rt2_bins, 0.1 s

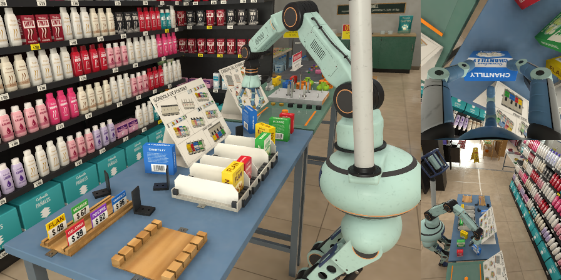R 494 -271 125, 0 -1 -100, -27 96 -1, 65, tips 0 -41 146, 35 20 146, -35 20 147. Base. Camera -216 1225 565, 50 -79 -35, -85 -53 -3

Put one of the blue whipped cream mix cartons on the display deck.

0 128 128 120 128 128 128 139 128 128 128 128 128 128 128 128 128 128 128 128
